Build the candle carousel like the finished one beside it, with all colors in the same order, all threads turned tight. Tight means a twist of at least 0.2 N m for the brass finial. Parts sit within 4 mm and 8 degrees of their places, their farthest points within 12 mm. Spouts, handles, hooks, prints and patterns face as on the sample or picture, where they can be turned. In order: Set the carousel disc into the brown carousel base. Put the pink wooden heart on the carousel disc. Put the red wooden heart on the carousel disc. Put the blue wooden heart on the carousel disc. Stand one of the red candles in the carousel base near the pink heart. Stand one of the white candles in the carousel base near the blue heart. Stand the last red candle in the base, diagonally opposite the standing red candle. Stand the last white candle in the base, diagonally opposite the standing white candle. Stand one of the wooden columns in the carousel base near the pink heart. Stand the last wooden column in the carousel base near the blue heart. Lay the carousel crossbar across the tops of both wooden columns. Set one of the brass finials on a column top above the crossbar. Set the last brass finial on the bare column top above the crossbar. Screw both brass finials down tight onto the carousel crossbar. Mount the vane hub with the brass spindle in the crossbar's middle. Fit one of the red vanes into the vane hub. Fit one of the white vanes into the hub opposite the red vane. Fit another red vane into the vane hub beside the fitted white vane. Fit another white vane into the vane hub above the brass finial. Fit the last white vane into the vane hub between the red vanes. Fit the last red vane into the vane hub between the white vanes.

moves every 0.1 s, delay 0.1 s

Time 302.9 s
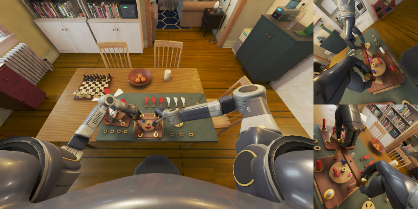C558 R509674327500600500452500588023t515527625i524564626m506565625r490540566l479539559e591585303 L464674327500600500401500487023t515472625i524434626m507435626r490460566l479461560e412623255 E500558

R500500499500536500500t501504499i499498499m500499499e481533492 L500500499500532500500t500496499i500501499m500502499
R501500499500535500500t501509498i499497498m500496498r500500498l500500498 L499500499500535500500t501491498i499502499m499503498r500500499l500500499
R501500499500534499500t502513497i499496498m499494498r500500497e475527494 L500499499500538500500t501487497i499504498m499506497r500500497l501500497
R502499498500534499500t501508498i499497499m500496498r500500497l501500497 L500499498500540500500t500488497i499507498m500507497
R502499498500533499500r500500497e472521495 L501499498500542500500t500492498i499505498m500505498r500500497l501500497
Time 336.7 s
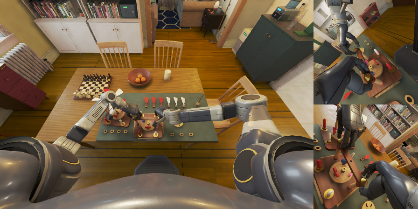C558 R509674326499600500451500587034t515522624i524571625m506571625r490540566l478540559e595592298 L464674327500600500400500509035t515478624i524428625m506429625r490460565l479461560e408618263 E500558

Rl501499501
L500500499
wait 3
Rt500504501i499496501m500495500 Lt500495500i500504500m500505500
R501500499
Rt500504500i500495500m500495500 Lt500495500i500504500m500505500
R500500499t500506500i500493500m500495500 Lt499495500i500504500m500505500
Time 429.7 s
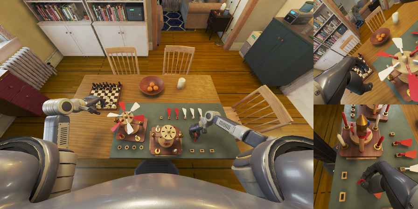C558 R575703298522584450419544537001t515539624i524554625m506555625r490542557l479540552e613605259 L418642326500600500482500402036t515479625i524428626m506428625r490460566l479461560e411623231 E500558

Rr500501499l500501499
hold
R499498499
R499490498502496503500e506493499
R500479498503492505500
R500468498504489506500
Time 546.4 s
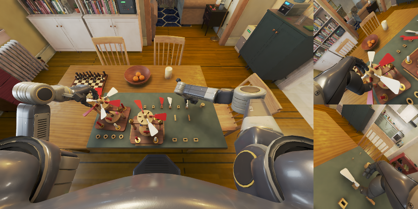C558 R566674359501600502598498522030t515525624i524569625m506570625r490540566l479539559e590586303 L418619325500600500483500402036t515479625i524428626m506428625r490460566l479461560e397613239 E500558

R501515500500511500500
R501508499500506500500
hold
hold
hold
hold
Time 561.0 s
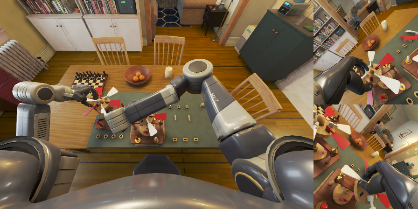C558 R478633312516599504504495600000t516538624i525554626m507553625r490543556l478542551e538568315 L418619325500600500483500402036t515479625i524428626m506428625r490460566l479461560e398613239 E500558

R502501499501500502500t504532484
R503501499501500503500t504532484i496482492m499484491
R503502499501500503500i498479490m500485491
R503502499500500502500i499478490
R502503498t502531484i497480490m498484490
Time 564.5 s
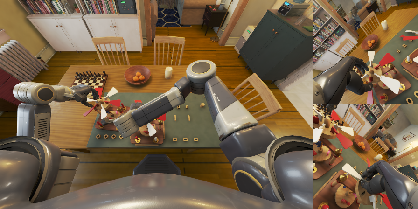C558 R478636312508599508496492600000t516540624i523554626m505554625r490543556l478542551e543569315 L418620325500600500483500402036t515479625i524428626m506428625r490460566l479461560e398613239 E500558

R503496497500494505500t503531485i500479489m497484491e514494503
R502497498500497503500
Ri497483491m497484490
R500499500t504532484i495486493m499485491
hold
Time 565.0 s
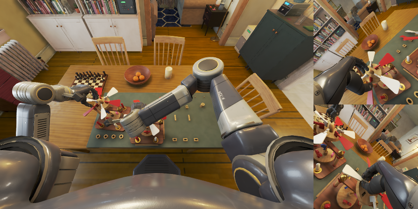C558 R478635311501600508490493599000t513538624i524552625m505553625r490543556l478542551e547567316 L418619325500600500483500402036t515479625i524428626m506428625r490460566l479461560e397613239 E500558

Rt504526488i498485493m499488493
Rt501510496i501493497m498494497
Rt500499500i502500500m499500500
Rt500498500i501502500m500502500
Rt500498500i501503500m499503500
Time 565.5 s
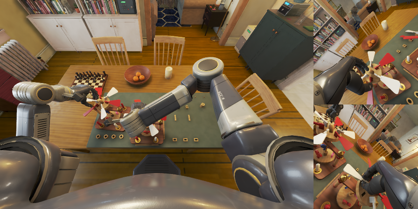C558 R478635311501600508490492599002t513537624i522554625m506554625r490543556l478542551e547567316 L418620325500600500483500402036t515479625i524428626m506428625r490460566l479461560e398613239 E500558

Rt500497500i500504500m499504500
R501500499t501495500i500506500m500506500r500500503l500499501
Rt502497500i501505500m501505500r500499504l501498505
Rr500498507l500498504
Rr500499504l501498506
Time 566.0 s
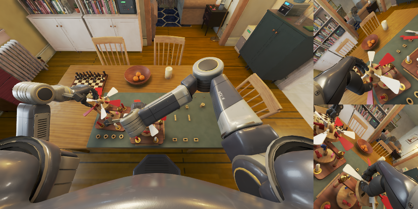C558 R478635312501600508490492599014t514532624i523561625m505561625r490543558l478541552e547567316 L418620325500600500483500402036t515479625i524428626m506428625r490460566l479461560e398613239 E500558

Rr500500503
Rr500500502l501500504
Rl500500502
R501498499r500499501
R501496499r500499501
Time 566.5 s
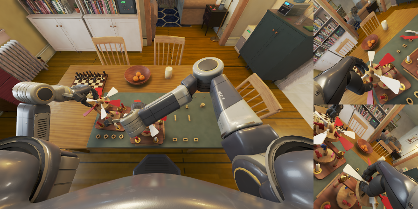C558 R478635311501600508490492599015t515532624i524562625m506562625r490541564l479539559e547567316 L418620325500600500483500402036t515479625i524428626m506428625r490460566l479461560e398613239 E500558

R501492499r500499501
R501489499
R501487499r500500501
R501486498
R501490499
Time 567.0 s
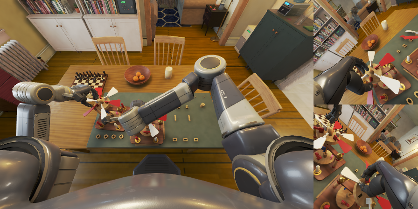C558 R478630311501600508490492599015t515532624i524562625m506562625r490540566l479539560e548565316 L418620325500600500483500402036t515479625i524428626m506428625r490460566l479461560e398613239 E500558

hold
hold
hold
R501493498t500493500i500507500m500508500e501493501 L501493499
R501485498e501489501 L501486499
R501476499i500506500e501487501 L501478499
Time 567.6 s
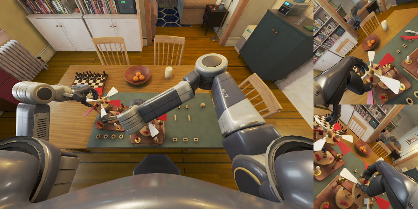C558 R478627311501600508490492599019t515530624i524563625m506564625r490540566l479539560e548563316 L418619325500600500483500402036t515479625i524428626m506428625r490460566l479461560e397612239 E500558

R501468499 L502472498
R502462499 L502471499
R502461499e503480499 L502475499
R501464499e501479498 L501481499501500500500
R501471499e501477497 L501487499
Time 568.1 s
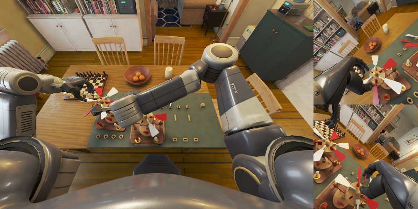C558 R478610311501600508490492599030t514525624i524569625m506570625r490540566l479539560e549555316 L418606325500600500483500402036t515479625i524428626m506428625r490460566l479461560e390604245 E500558

R501479499e502478497 L501493498
R501486499e501483497
R501493498e500491498
hold
hold
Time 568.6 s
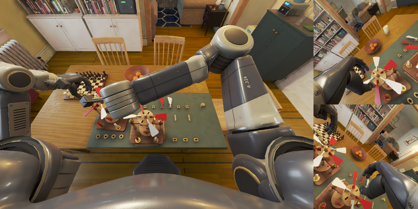C558 R478600311501600508490492599030t514525624i524569625m506570625r490540566l479539560e550545315 L418602325500600501482501402036t515479625i524428626m506428625r490460566l479461560e389602247 E500558

hold
hold
L501499499
hold
L502499499
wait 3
R501501499 L501502499
R501508499e500509500 L501508499e499507500
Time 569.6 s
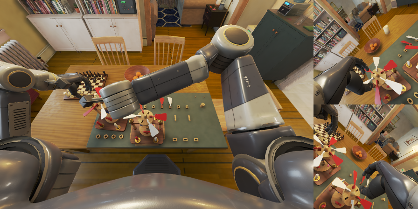C558 R478600311501600508490492599030t514525624i524569625m506570625r490540566l479539560e550545315 L419602325500600501482501402036t515479625i524428626m506428625r490460566l479461560e389602247 E500558

R501517499e500518500 L501516499e498515501
R501523499e500523500 L501522499e499522501
R501525500e500524500 L501525499e501525500
R501525499e500525501 L501526498e502525499
R502522498e500524500 L501523498e501523500
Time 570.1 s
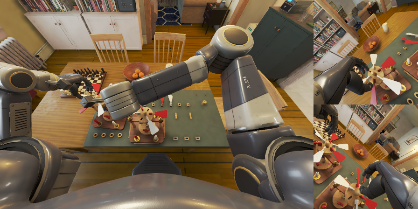C558 R478601312501600508490492599030t514525624i524569625m506570625r490540566l479539560e550544315 L419603325500600501482501402036t515479625i524428626m506428625r490460566l479461560e389601246 E500558

R501517498e501520500 L501516499e498518503
R501508499e501511500 L501507499e497509504
hold
hold
hold
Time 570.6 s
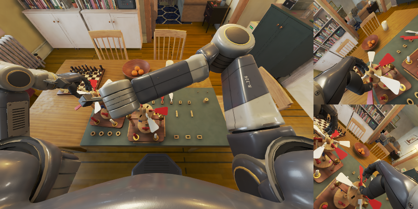C558 R478599311501600508490492599030t514525624i524569625m506570625r490540566l479539560e550544315 L418602325500600501483501402036t515479625i524428626m506428625r490460566l479461560e388601247 E500558

hold
R507498504500493500500
R513497510498487501500
R521505517497484501500
R528517523497482501500
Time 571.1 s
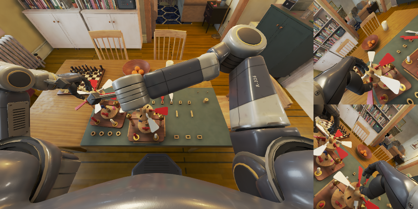C558 R482599315500600506477494597030t515525624i524569625m506570625r490540566l479539560e558545315 L419602325500600501483501402036t515479625i524428626m506428625r490460566l479461560e389601247 E500558

R531524526497481501500e564518489
R532527527497481501500e562520483
R532529527497481501500e555523479
R532530527497481501500e550521476
R532530528497481501500
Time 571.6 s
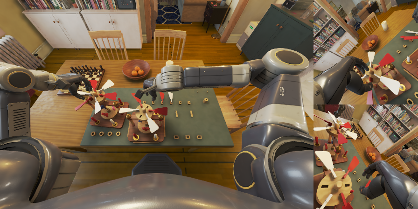C558 R498614329498600499445500583030t515525624i524569625m506570625r490540566l479539560e590556309 L418602325500600501482501402036t515479625i524428626m506428625r490460566l479461560e388602246 E500558

R532529528498481501500
R532528528498481501500
R532529528497481501500
R531529528497481500500
R531529527498481500500 L501500499
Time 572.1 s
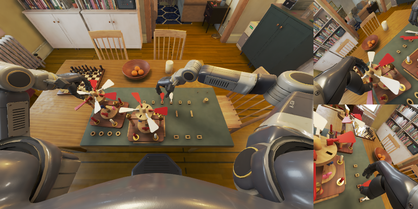C558 R515630345498600492420503560030t515525624i524569625m506570625r490540566l479539560e605566298 L418602325500600501482501402036t515479625i524428626m506428625r490460566l479461560e388601246 E500558

R530530526498481500500
R529533525498480501500
R523537521497480501500e478526509
R518539516497481500500e472521513
R512536510498481500500e468517515
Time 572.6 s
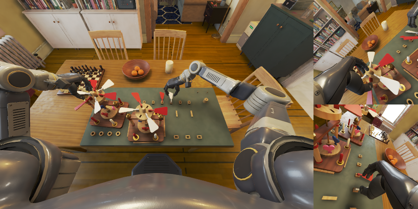C558 R529648358500599485404504528030t515525624i524569625m506570625r490540566l479539560e600582298 L418602325500600501482501402036t515479625i524428626m506428625r490460566l479461560e388602246 E500558

R507531505498481500500e466513515
R503523502498483500500e467508514
R501516500499487500500e473504512
R501508499500493500500
R501502499500497500500
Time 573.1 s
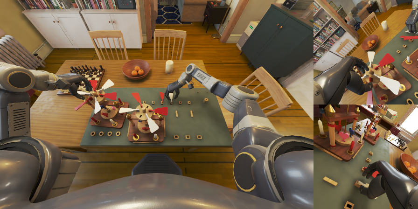C558 R532662360504598482400504498030t515525624i524569625m506570625r490540566l479539560e584589305 L418602325500600501483501402036t515479625i524428626m506428625r490460566l479461560e388602246 E500558

hold
hold
R501503499499501500500t500503501i500496500m500496500
R500507499498502500500t500504501i500495500m500495500
R500512499t500505500i500495500m500495500
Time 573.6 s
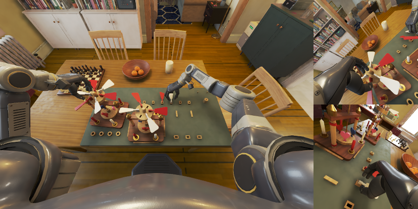C558 R532663360504598481400504497027t515526625i524567626m506568625r490540566l479539560e582589306 L418602325500600501482501402036t515479625i524428626m506428625r490460566l479461560e388602246 E500558

R500514499t500506500i500495500m500495500
R500512498t500505500i500495500m500495500
R501507499500500500500t500505500i500494500m500495500
R501503499t500505500i500494500m500495500
Rt500505500i500494500m500495500
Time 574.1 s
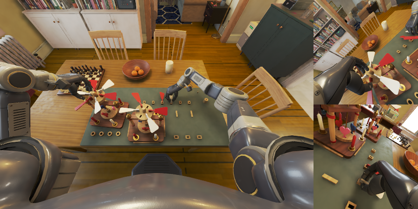C558 R532669360504598480400504498010t515534625i524559626m506560626r490540566l479539560e578592306 L418602325500600501482501402036t515479625i524428626m506428625r490460566l479461560e388602246 E500558

Rt500505500i500494500m500495500
Rt500506500i500494500m500494500
Rt500503499i499497499m500499499
Rt501510496i498495497m500497497r500500499l500500499
Rt502516494i498492496m500494496r500500497l501500497
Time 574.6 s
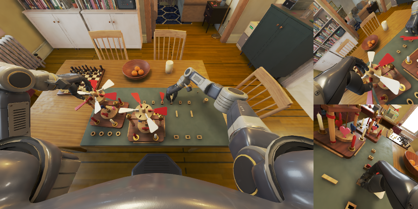C558 R532669360504598480400504498003t515537625i524554627m506555626r490540566l479539560e578592306 L418602325500600501482501402036t515479625i524428626m506428625r490460566l479461560e388602246 E500558

Rt502519492i498491495m500492496
R501499499t502518493i498490496r500500497l501501497
Rr500500497l501500497
R501496499r500500497l500500498
R501493499r500500497l500500498
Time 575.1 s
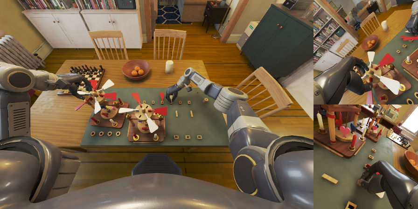C558 R532669360504598480400504498001t515539624i525554626m507555625r490540561l479539555e578592306 L418602325500600501482501402036t515479625i524428626m506428625r490460566l479461560e388602246 E500558

R501490499
R501488498r500501497l500501498
R501485498
R501485499
R500490499r499501499l500501499
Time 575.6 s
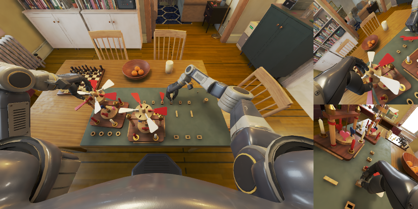C558 R532663360504598480400504498001t515539624i525554626m507555625r491541557l479540552e581590306 L418602325500600501482501402036t515479625i524428626m506428625r490460566l479461560e388602246 E500558

hold
hold
R501499499t503517494r500501499l500501499
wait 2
Re495509498
Re493515496
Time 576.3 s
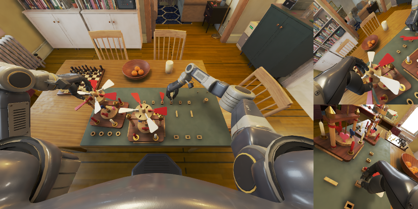C558 R532661360504598480400504498001t515539624i525554626m507555625r490542556l478542551e582589306 L418602325500600501482501402036t515479625i524428626m506428625r490460566l479461560e388602246 E500558

Re493515496
Re492514497
Re491513496
Re491511497
Re490510497
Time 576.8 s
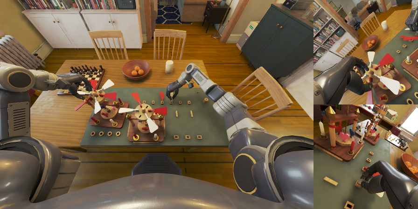C558 R532661360504598480400504498001t515539624i525554626m507555625r490542556l478542551e579597303 L418602325500600501482501402036t515479625i524428626m506428625r490460566l479461560e388602246 E500558

hold
hold
R501498498
R499491496502503501500
R496482492504507504500
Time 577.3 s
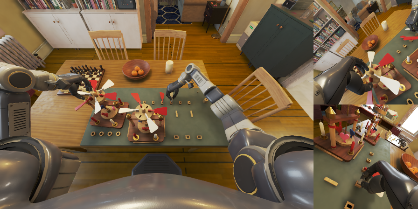C558 R532661360504598480400504499001t515539624i525554626m507555625r490542556l478542551e577600302 L418602325500600501482501402036t515479625i524428626m506428625r490460566l479461560e389602246 E500558

R490472485505508506500
R485466478505509506500
R481464473505510506500
R478463471505509506500
R476463470506509506500
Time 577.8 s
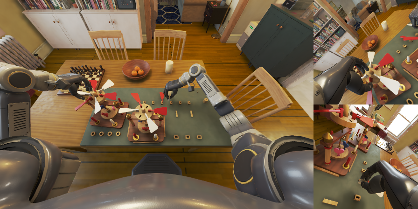C558 R524645350491599490401493515001t515539624i525554626m507555625r490542556l478542551e588609289 L418602325500600501482501402036t515479625i524428626m506428625r490460566l479461560e388602246 E500558

R476463469506509506500
R476463468505509506500
R476464468505509506500
R476464469505509506500
R476464469505509506500
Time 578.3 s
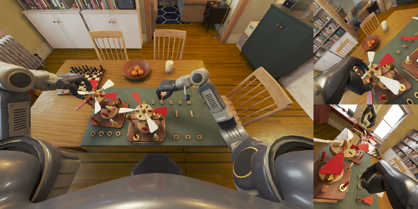C558 R510625334480598503407480531001t515539624i525554626m507555625r490542556l478542551e588618277 L418602325500600501482501402036t515479625i524428626m506428625r490460566l479461560e388602246 E500558

R476466469505509507500t504517494i497490496r500501500
R477469470505509507500
R480475473505509506500
R483483477505509505500
R489496484505508505500
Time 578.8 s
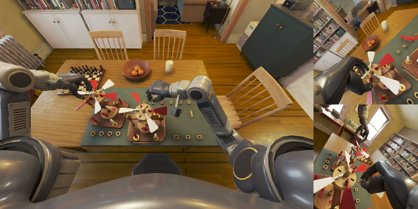C558 R497609320471594517417466544001t516539624i524554626m507555625r490543556l478542551e583623274 L418602325500600501482501402036t515479625i524428626m506428625r490460566l479461560e389602247 E500558

R494506490504507505500
R498509495
R500509497501501501500
R501506499
hold
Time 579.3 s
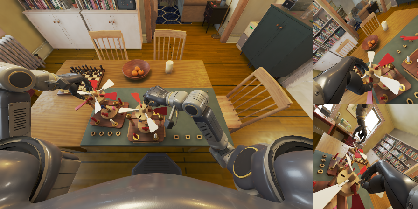C558 R494612316467591524423459549001t516539624i524554626m507555625r490543556l478542551e577629262 L418602326500600501482501402036t515479625i524428626m506428625r490460566l479461560e389602247 E500558

hold
hold
R500503498501498500500t504520492i497488495m498491496
R500506498501497500500t504521492
R500505498
R501503499500499500500e502501499
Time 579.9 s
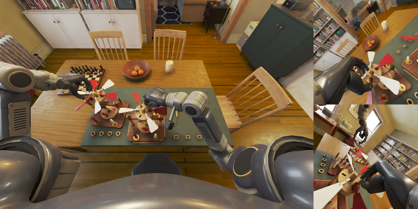C558 R494613316467591524421459546001t516539624i525554626m506555625r490543556l478542551e576630259 L418602325500600501482501402036t515479625i524428626m506428625r490460566l479461560e389602247 E500558

R501501498
hold
R501500496500502500500
R501500495500504500500
R500499496500504499500
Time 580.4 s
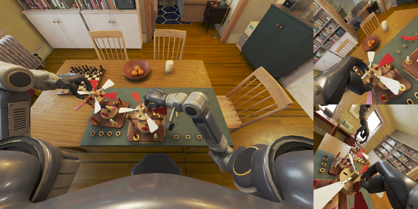C558 R494614316467591524421459547001t515539624i525554626m505555625r490543556l478542551e576631258 L418602325500600501482501402036t515479625i524428626m506428625r490460566l479461560e388602247 E500558

R500499497499503498500
R499500499496503496500
R498499501494502494500
R498499501495501495500
hold
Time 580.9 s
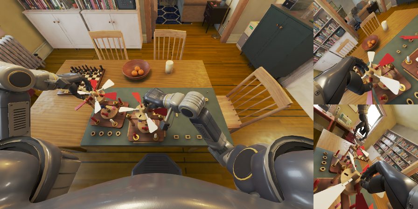C558 R493614315474594522422466553001t515539624i525554626m505555625r490543556l478542551e577628266 L418602326500600501483501402036t515479625i524428626m506428625r490460566l479461560e388602247 E500558

hold
hold
hold
hold
R500500500496500497500
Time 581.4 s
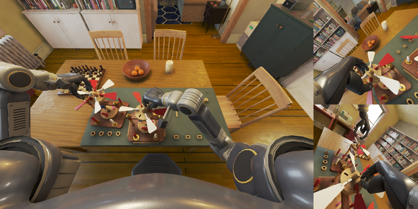C558 R493614315476595520422469554001t515539624i525554626m505555625r490543556l478542551e577627269 L418602325500600501483501402036t515479625i524428626m506428625r490460566l479461560e388602247 E500558

R499499502492500494500
R498499503491500495500t503521491i496487494
R499500503492501497500
R500501503491501498500
R500501503489500498500
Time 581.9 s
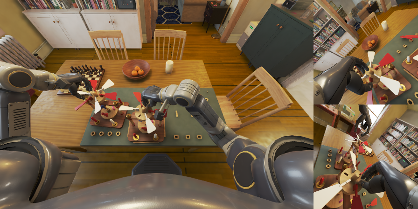C558 R493614316483598508420481558000t515539624i524554626m505555625r490543556l478542551e577621280 L418602325500600501482501402036t515479625i524428626m506428625r490460566l479461560e388602246 E500558

R500502505486499498500
R500503507485498499500
R500503505490496499500
R500502502497496499500
R500501500500497499500
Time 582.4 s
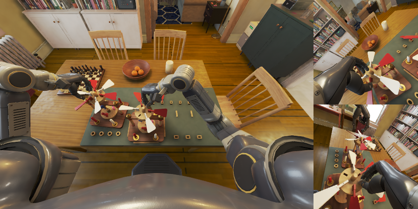C558 R492615319486598485418497558000t515539624i524554625m505555625r490543556l478542551e575616288 L418602325500600501483501402036t515479625i524428626m506428625r490460566l479461560e388602246 E500558

R501501499
hold
hold
R501501499501500501500t505524490i497486494m500489495
R501502498t506532484i496482491m500486492
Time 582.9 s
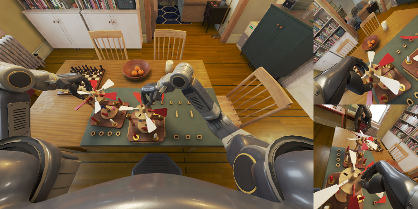C558 R492615319487598485417498555000t515539624i524554625m505555625r490543556l478542551e575615289 L418602325500600501483501402036t515479625i524428626m506428625r490460566l479461560e388602247 E500558

R501502498502499501500t506533483i495481491m499485492
R501502498
R501503499
R501503499502500500500t505532483
R501503498
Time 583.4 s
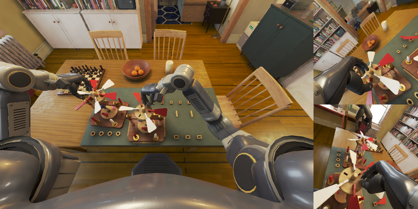C558 R492616319486598486416496554000t516539624i523554626m503554625r490543556l478542551e575616288 L418602325500600501482501402036t515479625i524428626m506428625r490460566l479461560e388602247 E500558

R501503498
hold
Rt503532483
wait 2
R501503498500500501500
R501504498
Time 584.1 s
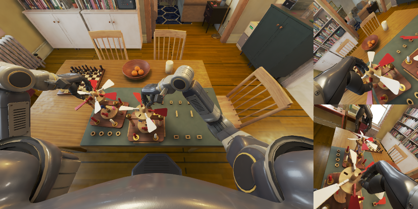C558 R492616319486598487416495554000t516539624i524554626m502554625r490543556l478542551e576617287 L418602325500600501482501402036t515479625i524428626m506428625r490460566l479461560e388602247 E500558

R501504499501499501500t502532484
R501504499501498500500
R501505499
R500505499500499500500
R500504499
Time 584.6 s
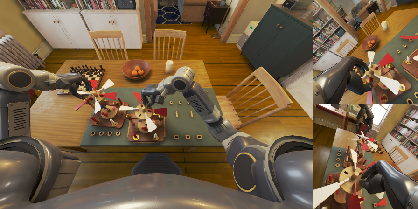C558 R492617319485598487415494553000t515539624i523554626m502554625r490543556l478542551e576618286 L418602325500600501482501402036t515479625i524428626m506428625r490460566l479461560e388602247 E500558

R500504498
R501505498
R501506498t501532484i495480490m503485492
hold
hold
